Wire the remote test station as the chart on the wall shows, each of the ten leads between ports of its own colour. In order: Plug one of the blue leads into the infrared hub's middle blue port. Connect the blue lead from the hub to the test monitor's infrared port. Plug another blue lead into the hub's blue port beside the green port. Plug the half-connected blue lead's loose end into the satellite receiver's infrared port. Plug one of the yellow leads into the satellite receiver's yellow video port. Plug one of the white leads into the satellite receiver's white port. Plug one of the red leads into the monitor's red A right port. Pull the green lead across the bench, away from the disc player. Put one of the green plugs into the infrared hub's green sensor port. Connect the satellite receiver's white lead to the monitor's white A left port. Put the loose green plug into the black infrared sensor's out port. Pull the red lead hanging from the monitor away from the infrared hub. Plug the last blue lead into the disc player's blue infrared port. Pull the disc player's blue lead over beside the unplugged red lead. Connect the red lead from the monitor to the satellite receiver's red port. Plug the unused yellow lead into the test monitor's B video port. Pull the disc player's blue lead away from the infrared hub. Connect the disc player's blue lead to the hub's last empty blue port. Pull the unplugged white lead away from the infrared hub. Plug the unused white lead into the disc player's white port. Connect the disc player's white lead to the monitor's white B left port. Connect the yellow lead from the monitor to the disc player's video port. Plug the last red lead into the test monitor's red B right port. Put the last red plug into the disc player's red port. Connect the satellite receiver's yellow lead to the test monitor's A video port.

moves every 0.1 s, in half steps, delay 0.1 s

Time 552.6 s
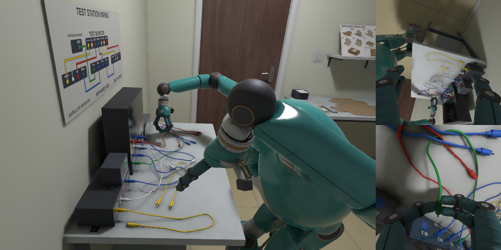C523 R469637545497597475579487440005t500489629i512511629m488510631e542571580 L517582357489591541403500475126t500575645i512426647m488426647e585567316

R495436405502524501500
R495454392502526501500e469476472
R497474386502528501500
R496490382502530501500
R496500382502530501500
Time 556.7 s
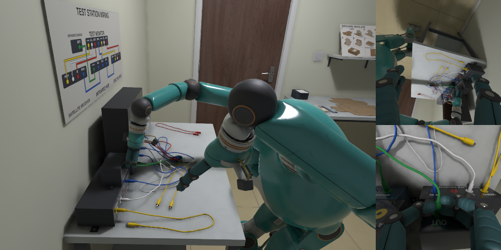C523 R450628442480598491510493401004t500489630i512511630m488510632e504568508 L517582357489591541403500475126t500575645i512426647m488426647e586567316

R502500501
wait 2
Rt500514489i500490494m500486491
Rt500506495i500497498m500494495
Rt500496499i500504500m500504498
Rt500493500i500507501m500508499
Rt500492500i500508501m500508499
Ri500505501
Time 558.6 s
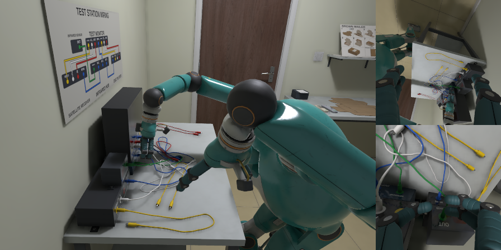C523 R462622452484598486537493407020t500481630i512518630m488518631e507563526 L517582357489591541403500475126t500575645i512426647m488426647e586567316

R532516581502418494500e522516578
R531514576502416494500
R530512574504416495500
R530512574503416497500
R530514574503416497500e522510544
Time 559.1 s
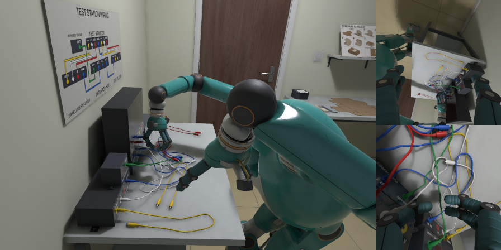C523 R472626477502599483594492468020t500481630i512518630m488518631e514570550 L517582357489591541403500475126t500575645i512426647m488426647e586567316

R531518576504418499500e525504543
R531520576504420499500
R532528574504426499500
R528532567502436499500
R524538558502448499500
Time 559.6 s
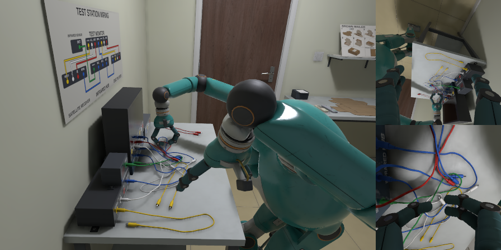C523 R480632496511599491594492534020t500481630i512518630m488518631e520572560 L517582357489591541403500475126t500575645i512426647m488426647e585567316

R519540541502464501500
R511540524502480501500
R504530514502490501500
R501514504
hold
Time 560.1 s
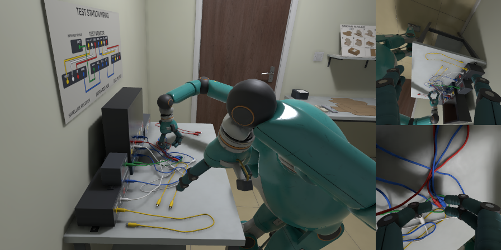C523 R484642506513599497579491561020t500481630i512518630m488518631e524576566 L517582357489591541403500475126t500575645i512426647m488426647e585567316

hold
R494510505498498506500t500501500e507496506
R487522509498496512500t500503499i500498499m500498499
R486530511498496512500t500502500i500498500m500498500
R489536509499496510500t500503499i500498499m500498499
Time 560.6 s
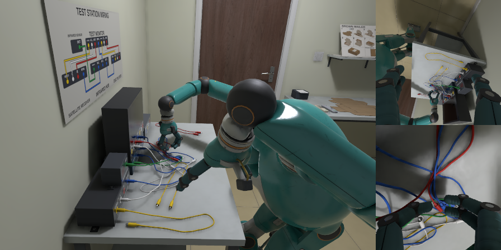C523 R483644507508600497578495562018t500482629i512518630m488518630e525576567 L517581357489591541403500475126t500575645i512426647m488426647e586566316

R492532506498498508500t500505498i500497499m500497499
R498524501t500506497i500495498m500495498
R500512500t500499500i500500501m500500501
Rt500496502
hold
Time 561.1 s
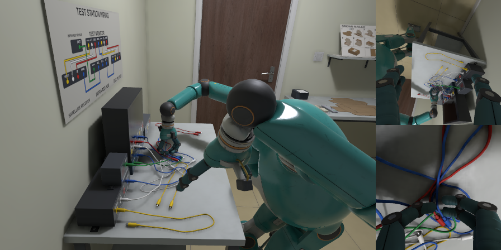C523 R481652508503600495577500564008t500488627i512513629m488513629e526579568 L517582357489591541403500475126t500575645i512426647m488426647e586567316

hold
hold
Rt500505500i500495500m500495500
hold
Rt500505500i500495500m500495500
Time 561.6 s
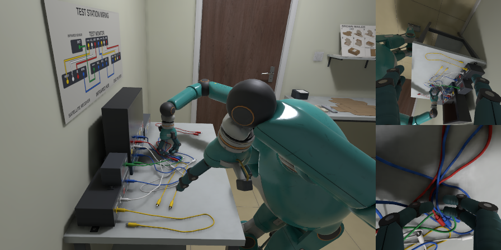C523 R481652508503600495577500564013t500484629i512515631m488515631e526579568 L517582357489591541403500475126t500575645i512426647m488426647e586567316

Rt500504500i500495500m500495500
Ri500495500m500495500
Rt500503500i500495500m500495500
Rt500504500i500495500m500495500
Rt500504500i500495500m500495500
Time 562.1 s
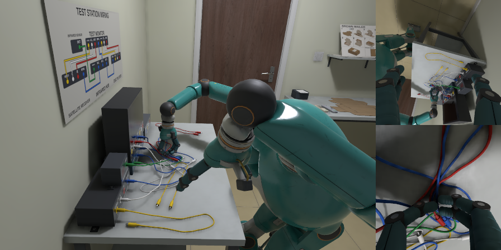C523 R481651508503600495577500564000t500491629i512507631m488507631e526579568 L517582357489591541403500475126t500575645i512426647m488426647e586567316

Rt500504500i500495500m500495500
Rt500504500i500496500
R500496500t500505500
R500486500t500501498i500498498m500497498
R500480500t500507494i500493495m500492495
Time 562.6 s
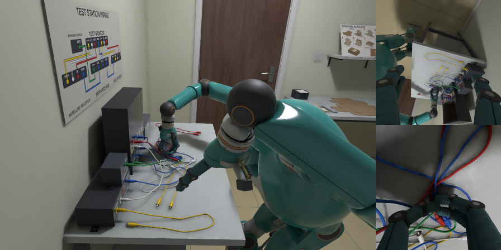C523 R481651508503600495577500563000t500495631i512502632m488503632e526579568 L517582357489591541403500475126t500575645i512426647m488426647e586567316

R500488500t500513490i500488492m500487492
Rt500515488i500486491m500486490
Rt500514489i500488492m500487491
Rt500513490m500488492
Rt500498502i500505501m500505501
Rm500505501
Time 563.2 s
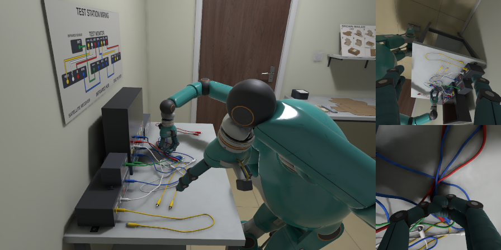C523 R481649508503600495577500564000t500497628i512499629m488499630e526578568 L517582357489591541403500475126t500575645i512426647m488426647e586567316

Rt500497501i500505501
Rt500501499i500500499m500500499
Rt500501499
Rt500500499i500500499
Rt500499500m500500499
hold
Rt500501500
hold
R500496500t500498501i500502501m500502501
R500494500t500491501i500508501m500508501
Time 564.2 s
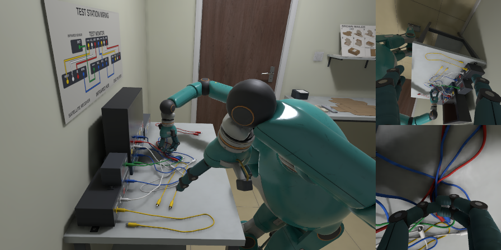C523 R481649508503600495577500564000t500496628i512504630m488504630e526578568 L517582357489591541403500475126t500575645i512426647m488426647e586567316

R500492500t500486502i500513501m500513501
R500490500t500487501i500512500m500512500
Ri500508500
Rt500497500i500503500
Rm500501500
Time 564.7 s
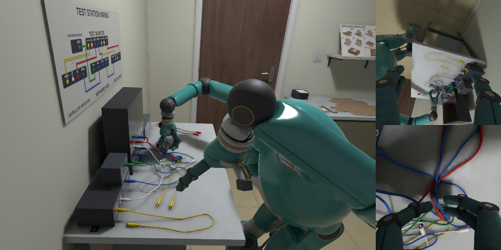C523 R481647508503600495577500564019t500481630i512517630m488517630e526578568 L517582357489591541403500475126t500575645i512426647m488426647e586567316

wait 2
R500506506
R500516513
R500522513
R500522506
R500518500
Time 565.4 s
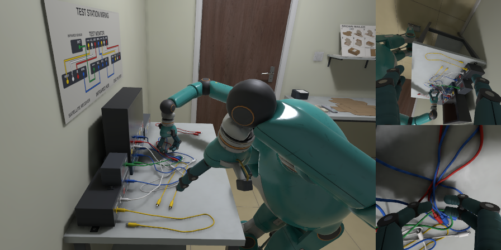C523 R481650511503600495577500564019t500481630i512517630m488517630e527579569 L517582357489591541403500475126t500575645i512426647m488426647e586567316

R501518498
R503516503
R508510509
R508504507
Re503492503
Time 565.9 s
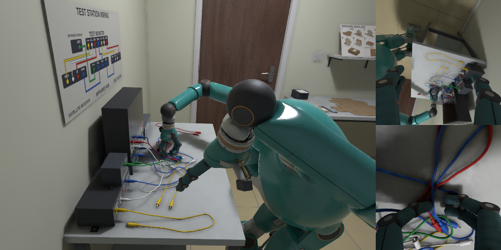C523 R482654511503600495577500564019t500481630i512517630m488517630e527581570 L517582357489591541403500475126t500575645i512426647m488426647e586567316

Rt500501499
hold
hold
hold
Rt500505500i500495500m500495500
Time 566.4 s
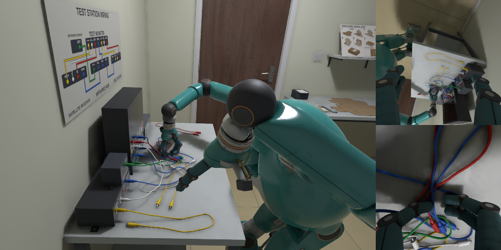C523 R482654511503600495577501564019t500481629i512517630m488517630e528580570 L517582357489591541403500475126t500575645i512426647m488426647e585567316

hold
Ri500495500m500495500
Rt500503500i500495500m500495500
Rt500503500i500495500m500495500
Ri500495500m500495500
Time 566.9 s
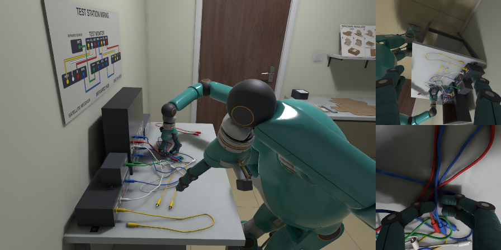C523 R482654511503600495577500564008t500486629i512512630m488512631e528580570 L517582357489591541403500475126t500575645i512426647m488426647e585567316

Rt500504500i500495500m500495500
Rt500504500i500495500m500495500
Rt500504500i500495500m500495500
Rt500504500i500495500m500495500
Rt500505499i500494499m500495499
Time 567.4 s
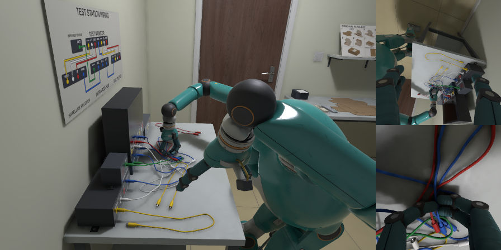C523 R482654511503600495577500564000t500490630i512506631m488505631e528580570 L517582357489591541403500475126t500575645i512426647m488426647e585567316

Rt500503498i500497498m500497498
Rt500510493i500491494m500492495
Rt500515489i500487491m500488492
Rt500517488i500486490m500487491
Rt500516488
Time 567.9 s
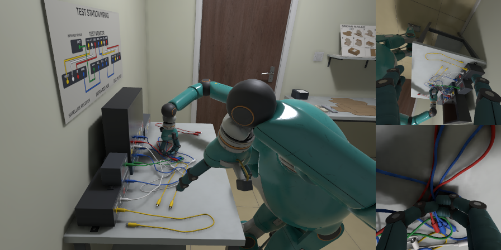C523 R482654511503600495577500564000t500492630i512503631m488503631e528580570 L517582357489591541403500475126t500575645i512426647m488426647e585567316

R500494500
R500486500
R500478500
R500474500
R500480500
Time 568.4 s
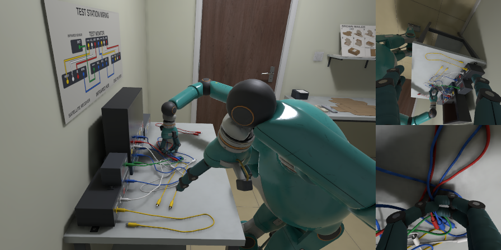C523 R482651512503600496577500563000t500492630i512502631m488503631e528578570 L517582357489591541403500475126t500575645i512426647m488426647e585567316

R500490500
hold
hold
hold
hold
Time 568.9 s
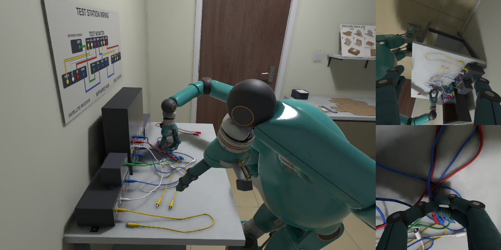C523 R482648512503600496577500564000t500492630i512502630m488503631e528577570 L517582357489591541403500475126t500575645i512426647m488426647e585567316

R498486506
R496470513
R499458523500502500500
R505454531500506500500
R519460535500508500500t500516488
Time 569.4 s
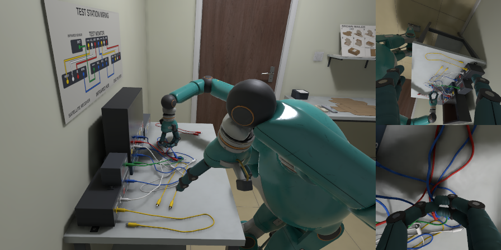C523 R482643514503600496578500563000t500492630i512501630m488503631e530575572 L517582357489591541403500475126t500575645i512426647m488426647e585567316

R530470538501508498500
R538482539501508498500
R544494540500508500500
R546502541500508500500
R545506539500508500500
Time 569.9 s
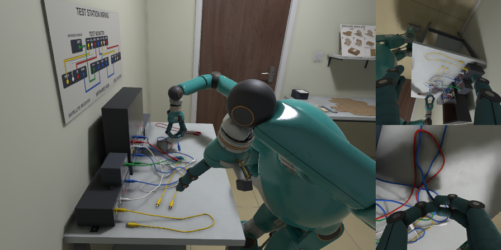C523 R491636525503600495582500557000t500492630i512501630m488503631e542571580 L517582357489591541403500475126t500575645i512426647m488426647e585567316

R543514538500508500500
R541522537501508498500
R528534531501508498500
R515548526
R504554522500502500500
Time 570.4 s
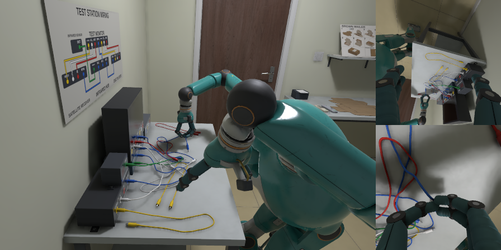C523 R501641535503600495586500550000t500492630i512501630m488503631e556569586 L517582357489591541403500475126t500575645i512426647m488426647e585567316

R496550520
R493540517
R492528514
R496514507e498498499
Ri500489492e497494497
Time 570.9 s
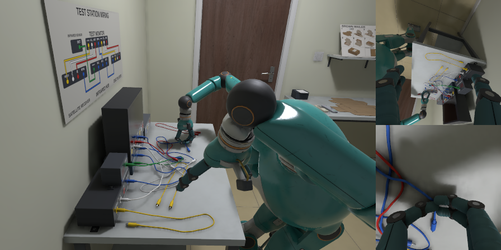C523 R501653540503600495587500549000t500492630i512501630m488503631e556572587 L517582357489591541403500475126t500575645i512426647m488426647e585567316

hold
hold
hold
hold
Rt500510491i500495495m500493494
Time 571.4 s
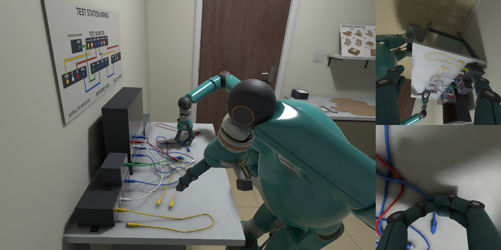C523 R501653541503600495587500550000t500492630i512501630m488503631e556571586 L517582357489591541403500475126t500575645i512426647m488426647e585567316

Rt500498497i500507499m500505498
Rt500490500i500516501m500513500
Rt500488501i500517502m500515501
Rt500489501i500515502
Rt500496500i500506500m500505500
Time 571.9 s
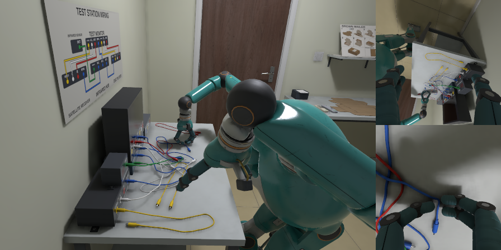C523 R501653541503600495587500550014t500483630i512515631m488515630e556571586 L517582357489591541403500475126t500575645i512426647m488426647e585567316

Ri500501500m500501500
hold
hold
R500498500
R501484498501502498500
R503468490499504496500
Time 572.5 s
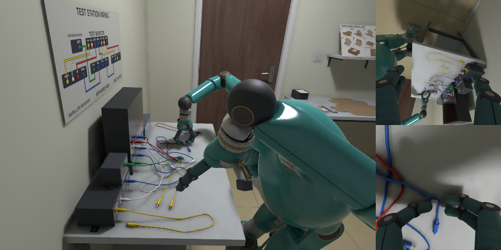C523 R501653541503600495587500550019t500481629i512518631m488518630e556571586 L517582357489591541403500475126t500575645i512426647m488426647e585567316

R511468472495510488500
R520478454494518484500
R520488448493518481500
R519494451493516481500
R516498461496514486500
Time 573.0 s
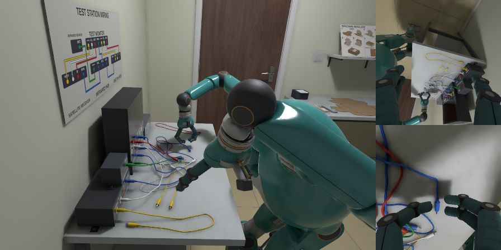C523 R504647532513599491591492540019t500481629i512518631m488518630e552571585 L517582357489591541403500475126t500575645i512426647m488426647e585567316

R513500471496510493500
R507502483
hold
R500500500
hold
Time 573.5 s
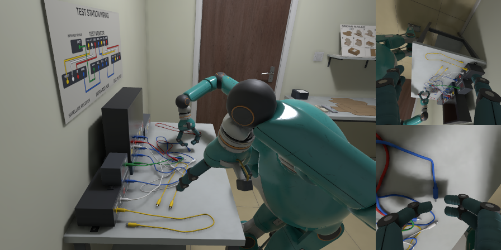C523 R507646525519597487593486533019t500481629i512518631m488518630e548572583 L517582357489591541403500475126t500575645i512426647m488426647e585567316

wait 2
R506488495500502500500
R512480489500504500500
R512496489500504500500
R509516492500504500500
R503516497
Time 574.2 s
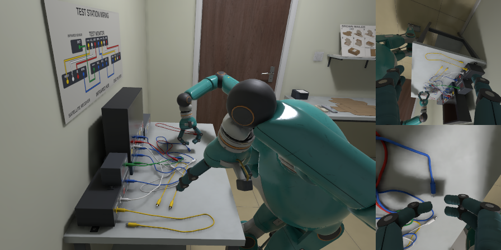C523 R509644523518597486594487531019t500481629i512518631m488518630e549571584 L517582357489591541403500475126t500575645i512426647m488426647e585567316

hold
R500500500
hold
R499502502
R492508512498502499500
R484516524
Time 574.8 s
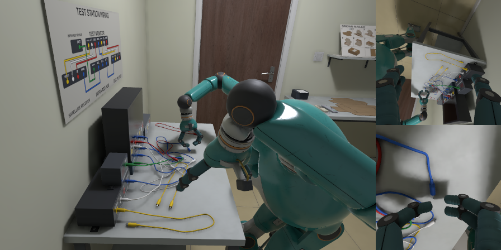C523 R509647523518597486594487530019t500481629i512518631m488518630e549572584 L517582357489591541403500475126t500575645i512426647m488426647e585567316

R484530524498502499500
R488540519498502499500
R493536510498500499500
R499526504
R500514500
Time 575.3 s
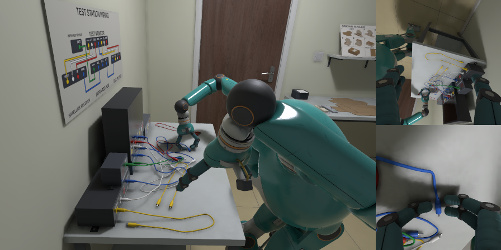C523 R506655528519597483595486529019t500481629i512518631m488518630e549575584 L517582357489591541403500475126t500575645i512426647m488426647e585567316

hold
Rt500499502
hold
Rt500502502i500496500m500496500
Rt500503502i500495500m500495500
Ri500495500
Rt500502501i500495500m500495500
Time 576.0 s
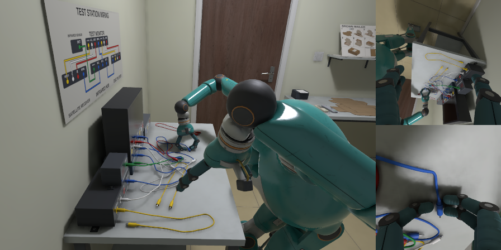C523 R506655528518597483595487529012t500485628i512515630m488514630e549575584 L517582357489591541403500475126t500575645i512426647m488426647e585567316

Rt500502501i500495500m500495500
Rt500502501m500495500
Rt500500501i500496501m500501500
Rt500497501i500496501
Rt500499501i500501501m500499500
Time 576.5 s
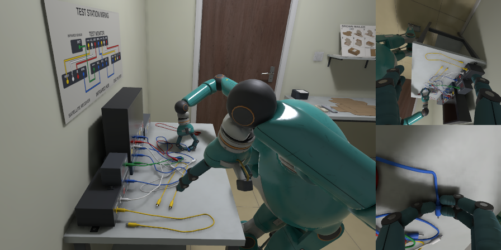C523 R506655528518597484595487529006t500487628i512510630m488511631e549575584 L517582357489591541403500475126t500575645i512426647m488426647e585567316

Rt500502499i500499499m500496498
R502506501
R502496501i500499500m500497499e501488498
R502484501t500502500e502484499
R500470500e508490502
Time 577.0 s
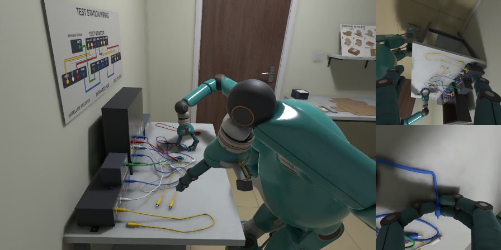C523 R506655528519597484595486529006t500487628i512510629m488510630e549574584 L517582357489591541403500475126t500575645i512426647m488426647e585567316

R500466500t500503499i500498499m500497499e508492502
R500478500t500504499i500497499m500496499
Rt500505498m500496498
Ri500496499m500494498
Rt500506497i500495498m500494497
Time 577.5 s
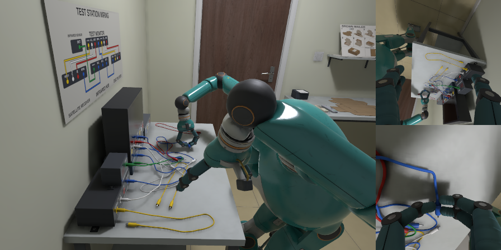C523 R506649528519597483595486529005t500487629i512509630m488510631e550572584 L517582357489591541403500475126t500575645i512426647m488426647e586567316

R499496502500502500500m500493497
R494482507500510500500t500507496i500495497m500493496
R486466512500522500500t500508496i500494497m500492496
R474456524499536502500
R462456535499548502500
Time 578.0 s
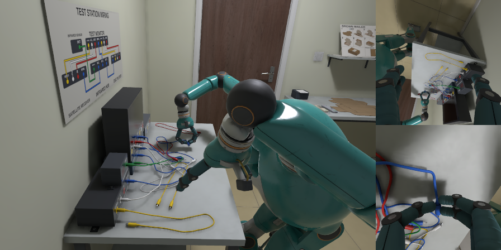C523 R505645529517597482597486521004t500487629i512508630m488510631e552571585 L517582357489591541403500475126t500575645i512426647m488426647e586567316

R451466546498564501500t500510494i500494496m500491495
R443480552499574504500
R441490555501578504500i500493496m500490495
R442496554501580504500t500511493i500492496m500489494
R443500552501580504500
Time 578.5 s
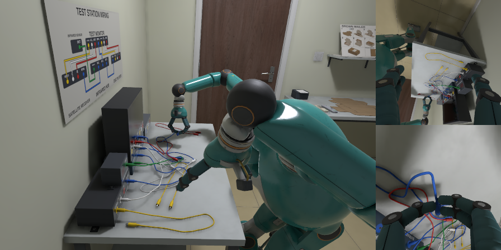C523 R491637542501597475591489461004t500487630i512508630m488510631e557568587 L517582357489591541403500475126t500575645i512426647m488426647e586567316

R443504552501580504500t500512492
R440508553503580505500i500492495
R439514550503578503500t500511493i500492496e481500492
R444524546501568502500t500512492i500492495
R447532538503558503500t500511493i500493496
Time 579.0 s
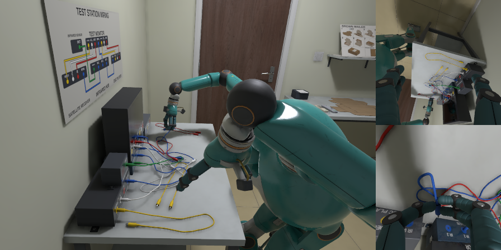C523 R474639557481597483539491408004t500487630i512507630m488510631e556569586 L517582357489591541403500475126t500575645i512426647m488426647e585567316

R450538527504542501500t500512492i500492495
R452532513501528502500t500514492i500491495m500487493
R459520504501514502500t500512493i500492496m500488494
R468510501t500511493i500493496m500489494
R483504501t500510493m500490494
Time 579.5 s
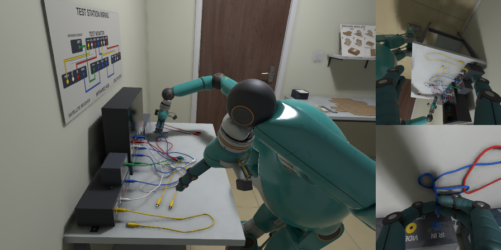C523 R460647563475596492504493400004t500488630i512507630m488510632e546573583 L517582357489591541403500475126t500575645i512426647m488426647e585567316

R494500500i500493496
hold
R501500498
R500500500500502500500t500511493i500492496m500489494
R493498502t500512492i500492495m500488493
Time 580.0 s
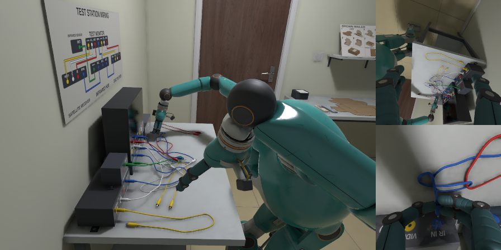C523 R458648563475596492505493400004t500487630i512507630m488510632e544574582 L517582357489591541403500475126t500575645i512426647m488426647e585567316

R485498502499502502500
R481498501499502502500i500491495
R480498502
R485500500
R490500499
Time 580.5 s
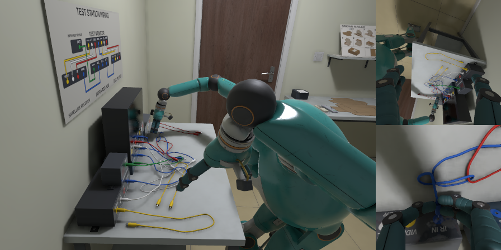C523 R454647564474596492503493400003t500488630i512507630m488510632e541575580 L517582357489591541403500475126t500575645i512426647m488426647e585567316

R491500502
R489500501
R487500500
R484498499t500513492m500487493
R480498498t500515490i500490494m500486492
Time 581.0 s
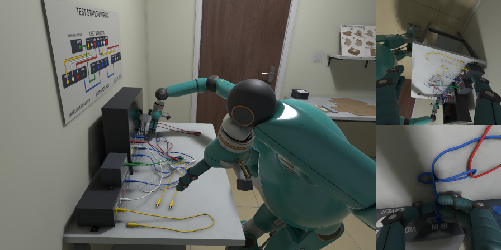C523 R451647564474596492503493400003t500488630i512507630m488510632e539576579 L517582357489591541403500475126t500575645i512426647m488426647e585567316

R478498497t500516489i500489493m500485491
R480496498t500517488i500488492m500484490
R482496499
R494498498i500488493
R504498499
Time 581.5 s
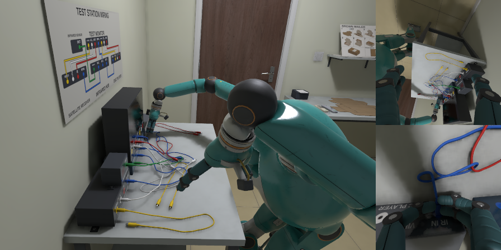C523 R449647564475597493503493400003t500488630i512507630m488510632e536577577 L517582357489591541403500475126t500575645i512426647m488426647e585567316

R504498499
hold
Rt500516489i500489493m500485491
hold
Rt500517488i500488493m500484490
Rt500512492i500493496m500490493
Rt500502497i500503499m500500497
Rt500495499i500510500m500507498
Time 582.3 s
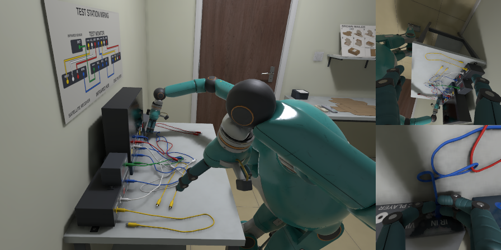C523 R449647564474596492503493400003t500487630i512507630m488510632e537577578 L517582357489591541403500475126t500575645i512426647m488426647e585567316

Rt500493500i500511501m500508499
R502500499t500493500i500509501m500508500
Rt500497500i500504500m500504500
Ri500501500m500501500
R502498501
R510484503
